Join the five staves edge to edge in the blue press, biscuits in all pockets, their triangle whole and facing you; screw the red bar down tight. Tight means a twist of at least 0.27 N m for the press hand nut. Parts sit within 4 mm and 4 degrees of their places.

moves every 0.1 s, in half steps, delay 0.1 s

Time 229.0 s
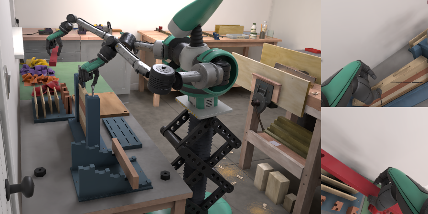C521 R356607713499600499403499476015t515525624i515566625m507545563r490543556l478542551e458587715 L428616604493600498592507539017t515476624i516432625m507456567r490459560l478460553e507588552

L597508429m500500506r501502503l501500503e578510416
L597524424m500501503r501502503l500500503e589520417
L594528423500502500500i499500500m500500502r500501503l500500502e599520423
L588532419l501501502e610518429
L584536415m500499501r500499502
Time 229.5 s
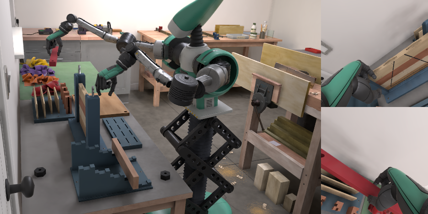C521 R357607713499600499403499476015t515525624i515566625m507545563r490543556l478542551e458587715 L453621584491600499592509537017t515476624i515431626m506457573r490461564l478461559e533592528

L579536408
L573538405r500499501
L562538401
L553540396
L543542394
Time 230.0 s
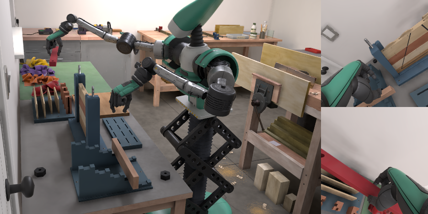C521 R357607713499600499403499476015t515525624i515566625m507545563r490543556l478542551e458587715 L468629563492600499593508537017t515476624i515431626m506456574r490460566l479461560e558594520

L538544392497500499500
L530552394
L524560399
L514576412500498500500
L509584430
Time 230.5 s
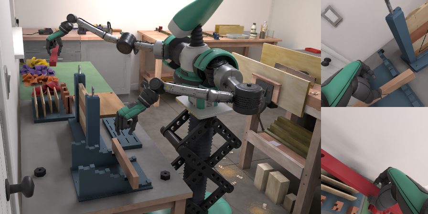C521 R357607713499600499403499476015t515525624i515566625m507545563r490543556l478542551e458587715 L476642537493600498593508537017t515476624i515431626m506456574r490460566l479461560e583591520

L505582458497498499500
L502570481
L501556497
L500540500
L500522500
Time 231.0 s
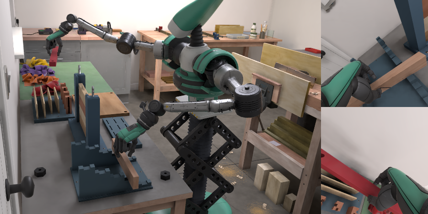C521 R357607713499600499403499476015t515525624i515566625m507545563r490543556l478542551e458587715 L477660529493600497592508537017t515476624i515431626m506456574r490460566l479461560e584593520

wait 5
L500498500
hold
hold
L501498502t500495500i500506500
hold
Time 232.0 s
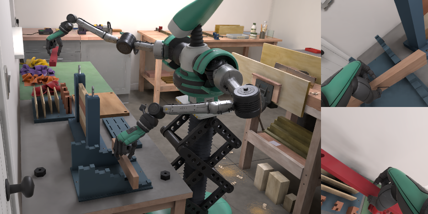C521 R357607713499600499403499476015t515525624i515566625m507545563r490543556l478542551e458587715 L476662529493600497592508538017t515476624i515431626m506456574r490460566l479461560e583594520

Lt500495500i501506500
Lt500496500i501506500
Lt500496500i501506500
Lt500494498i501508497
Lt502478492i504522490m500500497r500500498l500500498
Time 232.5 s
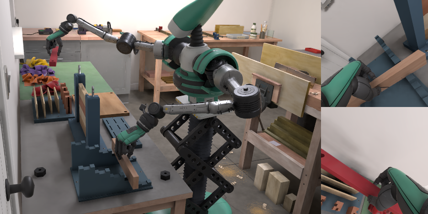C521 R357607713499600499403499476015t515525624i515566625m507545563r490543556l478542551e458587715 L476662530493600497592508538008t515471625i516439626m506456574r490460566l479461560e583594520

Lt504464483i507534481r500500497
L500498500t505460480i507536479m500500497l501500497
L500496500i507537478m500500497r500500497
L500486500m500500497r500500497l501499497
L502472499i508537479m500500497r500500497
